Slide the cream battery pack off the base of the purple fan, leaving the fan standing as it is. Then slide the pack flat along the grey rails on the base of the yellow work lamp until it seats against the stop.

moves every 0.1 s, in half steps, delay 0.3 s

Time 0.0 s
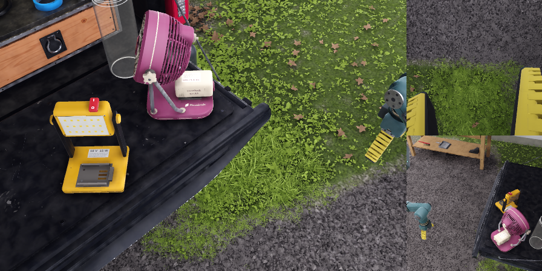C552 R612700400500600500425500433092e638665333

hold
B503500500
B512500500
B524500500
B535500500
B545500500
B554500500
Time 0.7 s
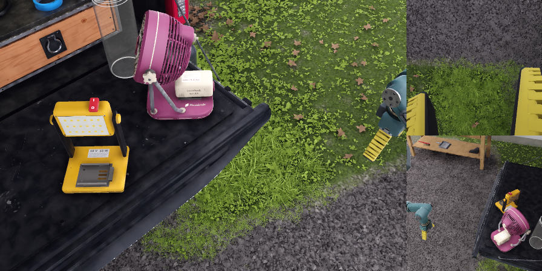C552 R610701402500600500425500433092e637665335

B561500500
B564500499
B566500499
B566500500
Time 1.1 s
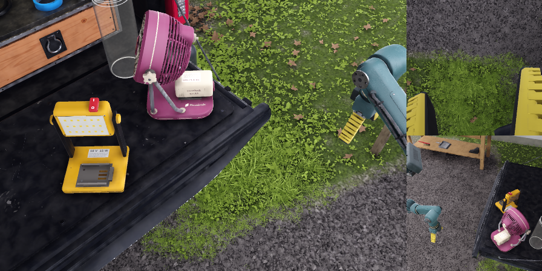C552 R596701417500600500425500433092e624665348

B563500500
B558500500
B551500500
B543500500
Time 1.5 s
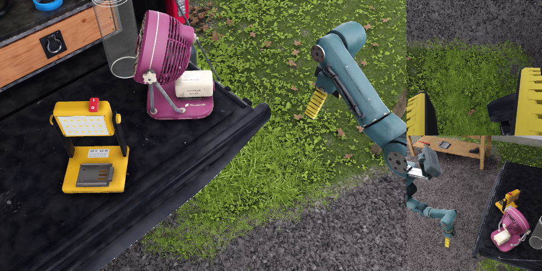C552 R577700439500600500425500434092e606665370

B533500500
B522500500
hold
hold
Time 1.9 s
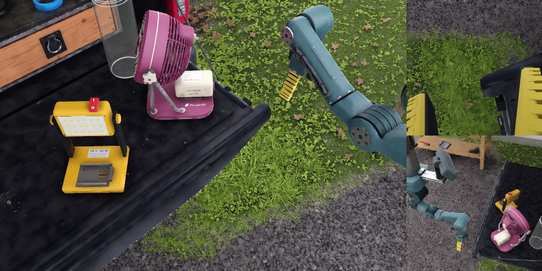C552 R563700454500600500425500434092e590665387

hold
hold
hold
hold
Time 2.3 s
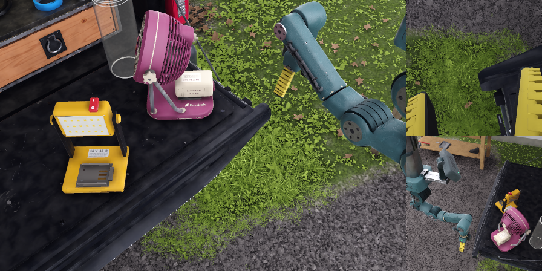C552 R561701457500600500425500434092e587665391

R497500502497504502500
R492500502495510503500
R487502505490516503500
R482504506485520506500
R475504509482524508500
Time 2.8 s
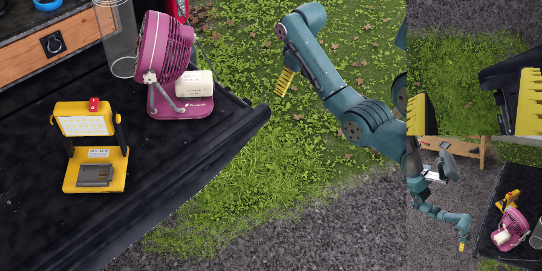C552 R561701457499600499425499434092e587665391

R473502509480528509500
R473502509480530509500
R474502508478530510500
R473504509478530510500
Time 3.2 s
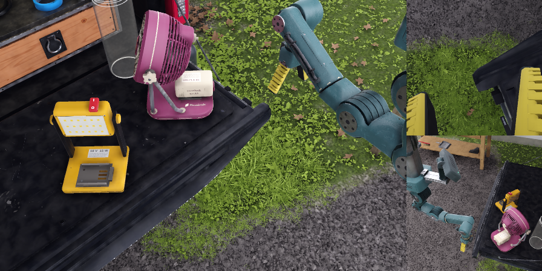C552 R557701458495599489416490446092e584662396

R474502510480530509500
R473502509480530509500
R473502509478530510500
R473504509478530510500
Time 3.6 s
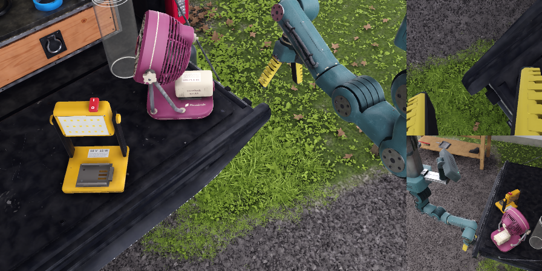C552 R551702460484596476408477469092e582658403

R472504511480530509500
R474504510480530509500
R471502510481530511500
R473502509481530511500
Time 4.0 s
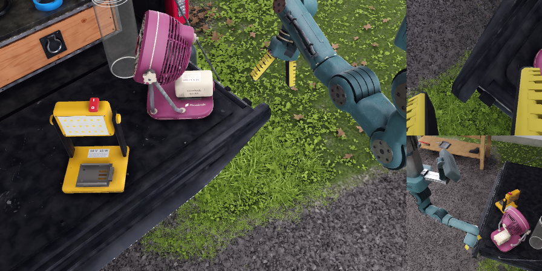C552 R545702462471589466405468495092e581656409

R474502510478530510500
R472502511478530510500
R472502511480530509500
R473504509480530509500
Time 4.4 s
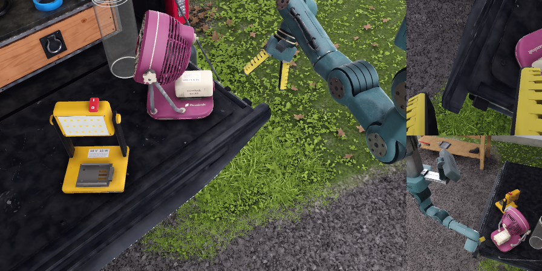C552 R539703464457581461410463521092e582655413

R474504510480530509500
R474502510480530509500
R472502511480530509500
R472502511478530510500
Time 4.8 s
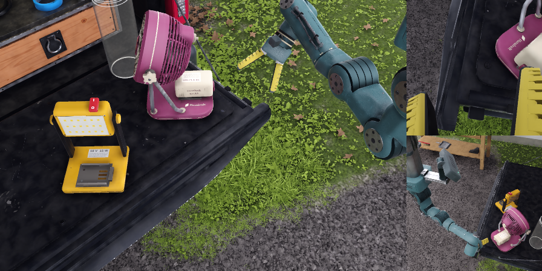C552 R533704467443572460420462546092e582655416

R472502511479530512500
R474502510480532509500
R474504510480532509500
R473502513480530509500
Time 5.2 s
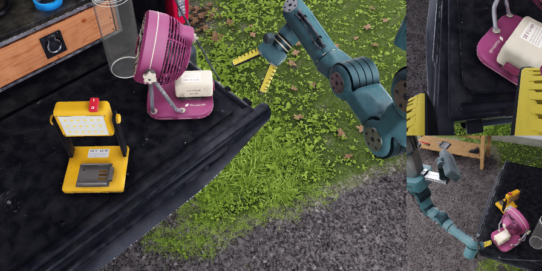C552 R527704469430561463435467568092e583656417

R473502513478530510500
R472502511478530510500
R474504510480530509500
R474504510480530509500
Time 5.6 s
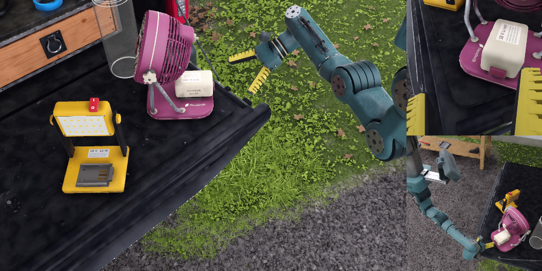C552 R521705471419551472455475586092e584657415

R474504510480530509500
R476502511482528508500
R480502509484524509500
R486500508490518506500
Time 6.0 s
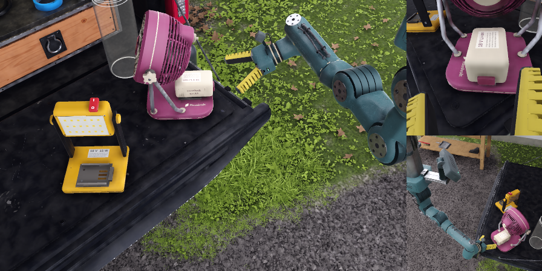C552 R515705474410541484476487596092e585659413

R490502503493512504500
R495500503497506502500
hold
hold
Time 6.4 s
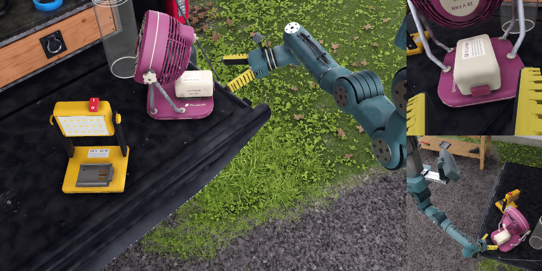C552 R511706476406535495494498600092e585660409

hold
R490508499499500503500
R478518499499500505500
R467530498501500509500
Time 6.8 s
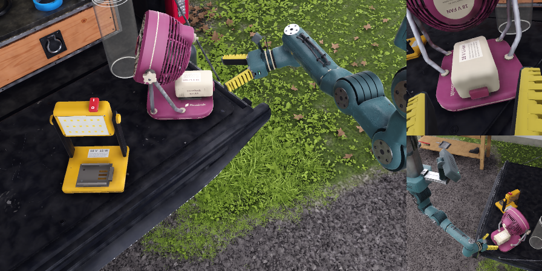C552 R510706476406534497497500600092e585660409

R460538498502500511500
R459536496500500512500
R462530499500500512500
R468528500500500512500
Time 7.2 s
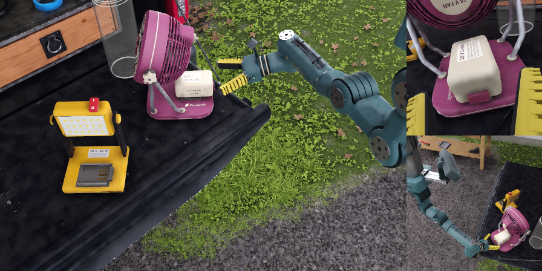C552 R505711476405530497497500600092e583662411

R469524499500500512500
R474516499499502510500
R478512499
R481510499
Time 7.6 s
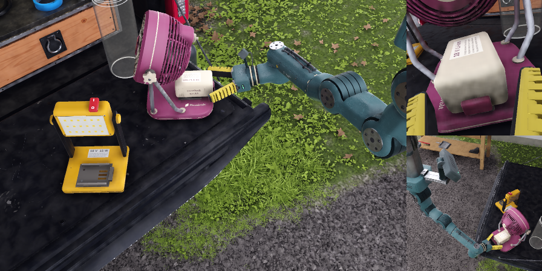C552 R497717476402521496496500600092e579667416

R482510501
R487512501
R490514499
R495510499
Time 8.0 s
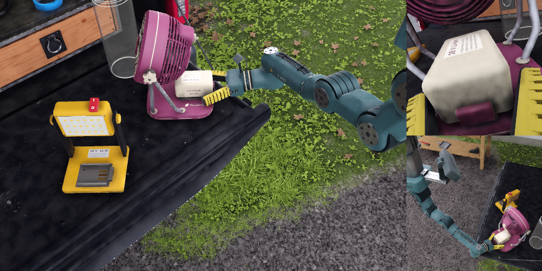C552 R492720475402517497497500600092e577669418

hold
R496506498500500500490
R496506498500500500490
R496506498500500500490
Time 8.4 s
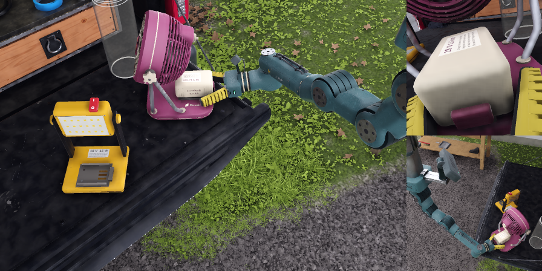C552 R491721476402517497497500600092e575669420

hold
R495508499499500498490
R495508499499500498490
R495508499499500498490
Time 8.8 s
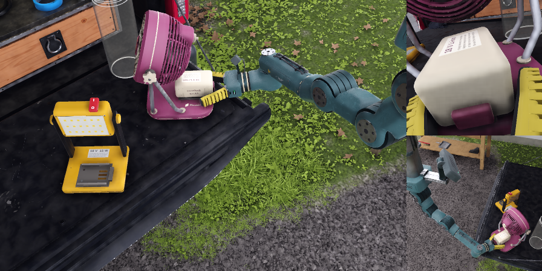C552 R491721475402517497497500600091e575669420

hold
hold
R495510499500500493500e500512488
R495512496501500486500e498512485
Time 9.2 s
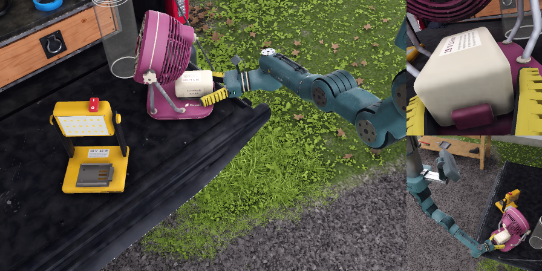C552 R491721475402517497497500600090e575669420

R494512497501500481500e495502484
R494514497501500478500e493496488
R494512497500500488490
R495512496500500493490
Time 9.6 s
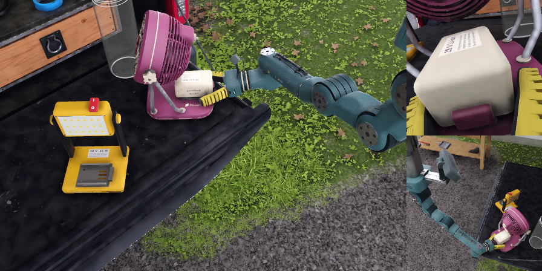C552 R491721475403522497497500600089e576671418

R495512496501500497490
hold
hold
hold
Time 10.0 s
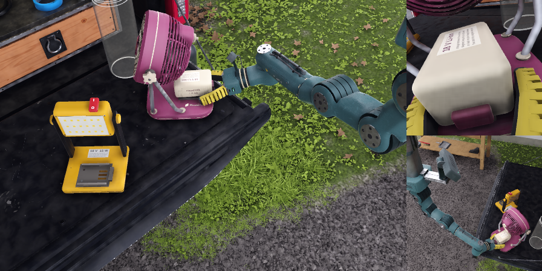C552 R491721476404528497497500600085e575670416

hold
hold
R499508498499500491510
R503502498500500484500
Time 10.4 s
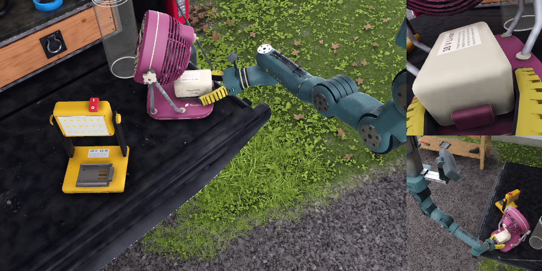C552 R491721475404528497497500600084e575670416

R511500498501500481500
R513498499501500481500
R510496501
R503498501500500496500
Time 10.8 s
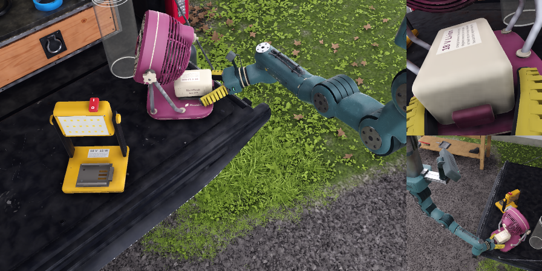C552 R491722475406534497497500600091e575669415

hold
hold
R500500500500500500460
R500502500500500500460
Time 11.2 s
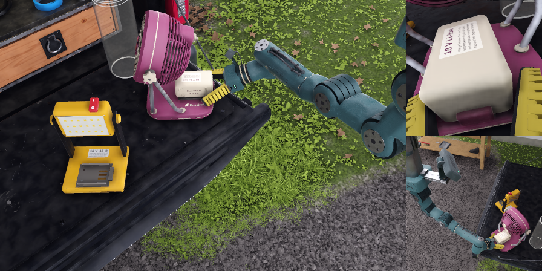C552 R493721475409541497497500600092e575667414

R500502500500500500460
R500500500500500500490
R502500499500500500490
R500500500500500500490
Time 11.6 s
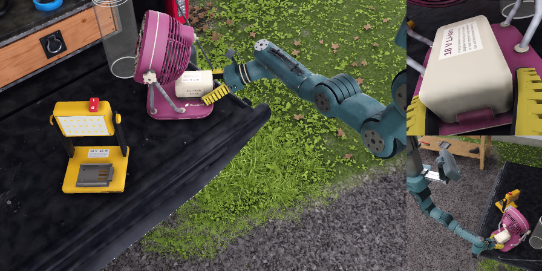C552 R493721475409541497497500600083e575667414

R500500500500500500490
R500500500500500500490
R500500500500500500490
R500500500500500500490
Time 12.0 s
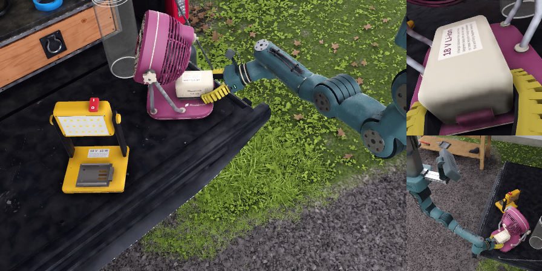C552 R493721475409541497497500600072e575667414

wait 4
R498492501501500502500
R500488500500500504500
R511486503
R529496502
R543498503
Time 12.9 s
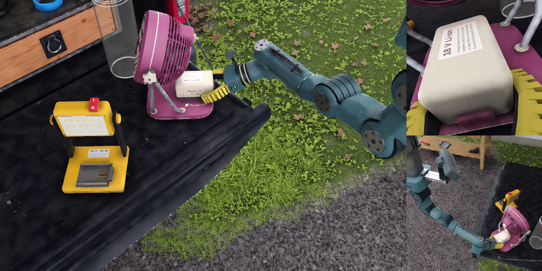C552 R493721475409541497497500600072e575667413

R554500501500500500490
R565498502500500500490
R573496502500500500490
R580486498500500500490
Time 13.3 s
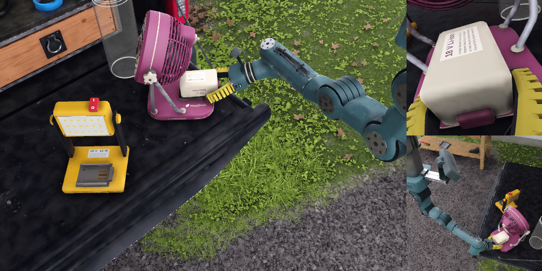C552 R498720476408539497497500600081e579668412

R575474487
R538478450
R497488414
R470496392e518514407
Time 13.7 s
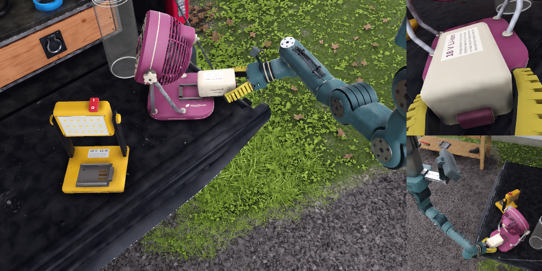C552 R513718476408539498497500600082e586669408

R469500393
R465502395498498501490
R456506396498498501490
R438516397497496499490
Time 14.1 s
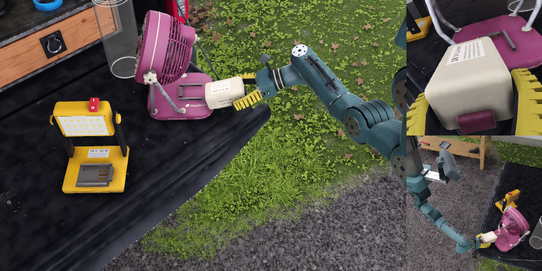C552 R516715460408539498498500600076e591669392

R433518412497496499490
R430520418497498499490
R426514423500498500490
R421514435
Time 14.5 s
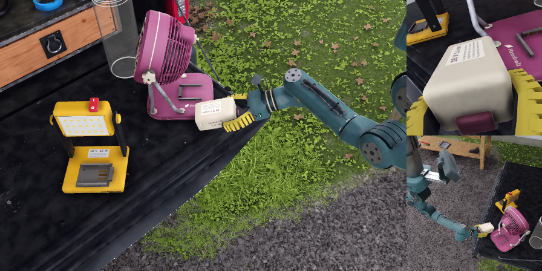C552 R507716439408539499498499600072e596668377

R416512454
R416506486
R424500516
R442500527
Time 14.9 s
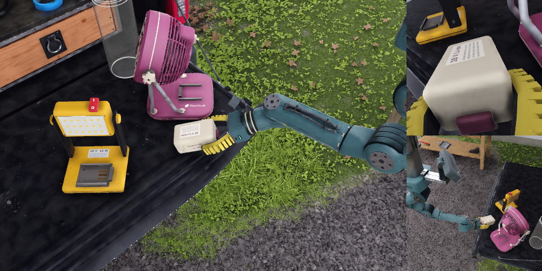C552 R492721423409541497497500600072e596669376

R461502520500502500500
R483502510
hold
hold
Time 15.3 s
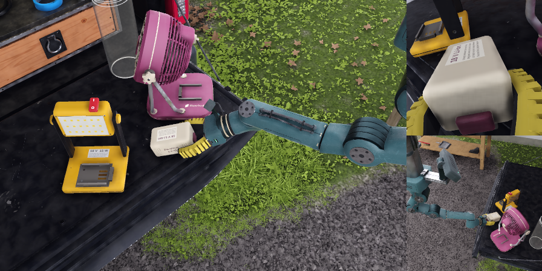C552 R476721423409540496496500600072e585670381

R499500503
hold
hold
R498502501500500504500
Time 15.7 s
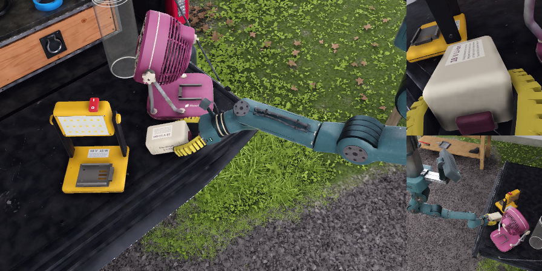C552 R474721424408540497497501600072e583671382

R496504500501498509500
R492504502500498512500
R489502502501498513500
R489502502500498516500
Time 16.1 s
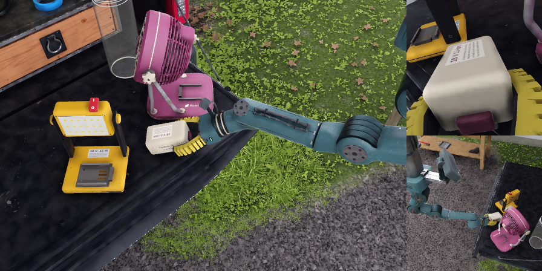C552 R473722424408539497497501600072e583671383

R491500501499498519500
R491500501499498519500
R494502501500498516500
R494506501500498512500
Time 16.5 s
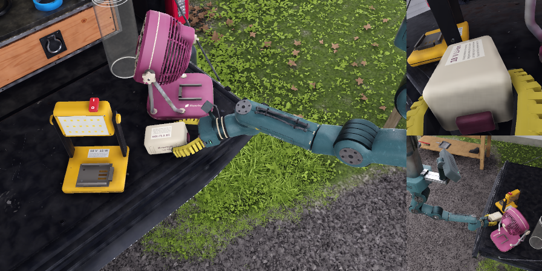C552 R472723424405529495495500600072e583676384

R497512502500498507515
hold
hold
hold
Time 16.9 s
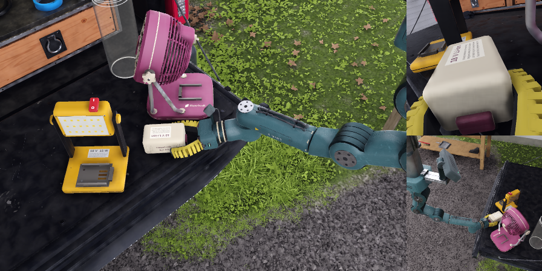C552 R470724424402518494494500600072e582680386

R502504499
hold
hold
hold
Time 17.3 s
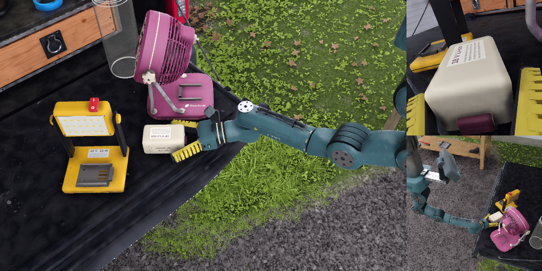C552 R470725424402517493493500600092e581681386

hold
R500502500500502493500
R503502501500502488500
R504502500501502481500
R507506500499504475500
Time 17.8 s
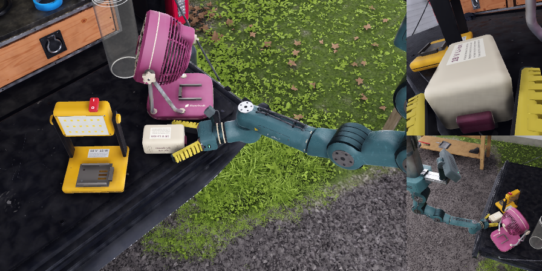C552 R470725424402517494493500600092e581681386

R508504502501504469500
R508506502502504467500
R506500503502504464500
R505494501501504462500e485468495
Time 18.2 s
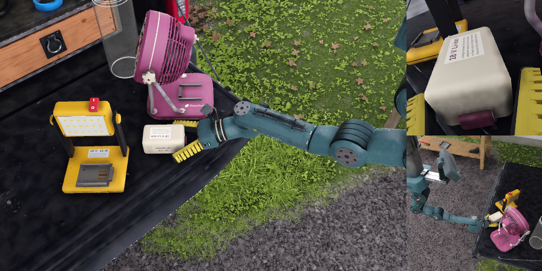C552 R471726424405532496496501600092e582677385

R504486500501502462500
R503484501501502462500e478480499
R501482502501502462500
R501484502500500461500
